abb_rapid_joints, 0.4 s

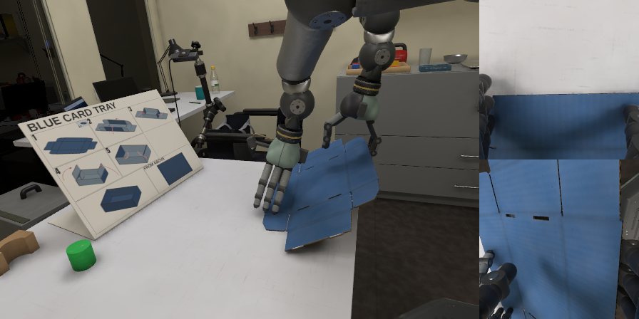R joints 108 13 -119 127 -64 -14 12, 411 -47 841, 24 2 -97, -96 -13 -24, 87, tips 0 -53 145, 23 51 147, 0 52 146, -23 52 146. L joints 90 18 -114 92 -64 -16 -104, 569 87 761, 26 5 -97, 5 -100 -4, 126, tips 0 76 145, 23 -74 147, 0 -74 147, -23 -74 146. Torso joints 681. Base. Camera 344 723 1127, 41 -83 -37, -91 -41 -9
T_ROB_R: MoveAbsJ [107.6,13.0,-118.8,126.7,-63.7,-13.6,12.1], vmax, fine, tool0;
T_ROB_R: g_MoveTo 87.1;
T_ROB_R: Set_thumb [0.0,-53.1,145.1];
T_ROB_R: Set_index [23.0,51.4,146.5];
T_ROB_R: Set_middle [0.0,51.7,146.5];
T_ROB_R: Set_ring [-23.0,52.0,146.4];
T_ROB_L: MoveAbsJ [89.5,18.0,-114.1,91.9,-64.3,-16.4,-103.7], vmax, fine, tool0;
T_ROB_L: g_MoveTo 126.1;
T_ROB_L: Set_thumb [0.0,75.6,145.0];
T_ROB_L: Set_index [23.0,-74.1,146.5];
T_ROB_L: Set_middle [0.0,-74.1,146.5];
T_ROB_L: Set_ring [-23.0,-74.4,146.5];
Set_torso [681.1];
Set_base [0.0,0.0,0.0];

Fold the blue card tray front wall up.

T_ROB_R: MoveAbsJ [113.6,14.9,-115.1,109.8,-64.9,12.7,-4.1], vmax, fine, tool0;
T_ROB_R: g_MoveTo 86.1;
T_ROB_R: Set_thumb [0.0,-53.2,145.0];
T_ROB_R: Set_index [23.0,50.8,146.6];
T_ROB_R: Set_middle [0.0,50.8,146.6];
T_ROB_R: Set_ring [-23.0,50.9,146.6];
T_ROB_L: MoveAbsJ [89.0,18.7,-114.2,92.5,-63.0,-16.7,-104.0], vmax, fine, tool0;
T_ROB_L: g_MoveTo 117.0;
T_ROB_L: Set_thumb [0.0,71.9,146.6];
T_ROB_L: Set_ring [-23.0,-58.2,151.4];
Set_torso [678.9];
Set_base [0.2,0.0,0.0];
